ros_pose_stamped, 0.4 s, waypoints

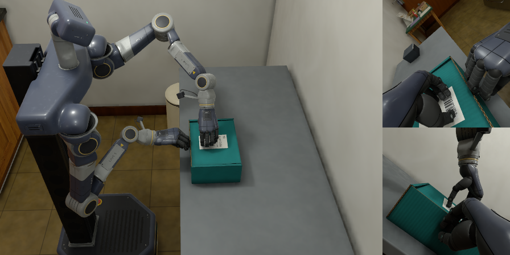R 411 6 879, 58 6 -81, 80 9 59, 5, tips 15 37 125, 21 57 125, 4 57 125, -13 57 122, -27 60 109. L 493 -5 915, 0 1 -100, -3 100 1, 26, tips 12 -27 124, 21 -68 125, 4 -68 125, -12 -69 121, -27 -72 109. Base. Camera 415 -1113 2044, 2 72 -69, 100 -3 0
right_pose: {position: {x: 0.4108, y: 0.0056, z: 0.8794}, orientation: {x: 0.633, y: 0.710, z: 0.230, w: 0.207}}
right_gripper: {position: 0.0049}
right_thumb: {thumb_x: 0.0151, thumb_y: 0.0368, thumb_z: 0.1248}
right_index: {index_x: 0.0210, index_y: 0.0565, index_z: 0.1248}
right_middle: {middle_x: 0.0040, middle_y: 0.0569, middle_z: 0.1251}
right_ring: {ring_x: -0.0127, ring_y: 0.0575, ring_z: 0.1217}
right_little: {little_x: -0.0272, little_y: 0.0597, little_z: 0.1093}
left_pose: {position: {x: 0.4935, y: -0.0050, z: 0.9154}, orientation: {x: -0.013, y: 1.000, z: 0.003, w: 0.001}}
left_gripper: {position: 0.0263}
left_thumb: {thumb_x: 0.0125, thumb_y: -0.0266, thumb_z: 0.1241}
left_index: {index_x: 0.0211, index_y: -0.0680, index_z: 0.1249}
left_middle: {middle_x: 0.0043, middle_y: -0.0678, middle_z: 0.1246}
left_ring: {ring_x: -0.0124, ring_y: -0.0695, ring_z: 0.1214}
left_little: {little_x: -0.0270, little_y: -0.0715, little_z: 0.1095}
base: {forward: 0.0000, left: 0.0000, turn_left: 0.000}

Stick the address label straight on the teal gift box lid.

right_pose: {position: {x: 0.4227, y: 0.0045, z: 0.8782}, orientation: {x: 0.633, y: 0.710, z: 0.229, w: 0.206}}
right_gripper: {position: 0.0076}
right_thumb: {thumb_x: 0.0153, thumb_y: 0.0369, thumb_z: 0.1248}
right_index: {index_x: 0.0210, index_y: 0.0565, index_z: 0.1252}
right_middle: {middle_x: 0.0039, middle_y: 0.0618, middle_z: 0.1274}
right_ring: {ring_x: -0.0127, ring_y: 0.0581, ring_z: 0.1218}
right_little: {little_x: -0.0275, little_y: 0.0602, little_z: 0.1093}
left_pose: {position: {x: 0.4924, y: -0.0048, z: 0.9110}, orientation: {x: -0.012, y: 1.000, z: 0.002, w: -0.002}}
left_gripper: {position: 0.0268}
left_thumb: {thumb_x: 0.0148, thumb_y: -0.0258, thumb_z: 0.1245}
left_index: {index_x: 0.0212, index_y: -0.0681, index_z: 0.1249}
left_middle: {middle_x: 0.0041, middle_y: -0.0677, middle_z: 0.1251}
left_ring: {ring_x: -0.0125, ring_y: -0.0699, ring_z: 0.1214}
left_little: {little_x: -0.0271, little_y: -0.0720, little_z: 0.1095}
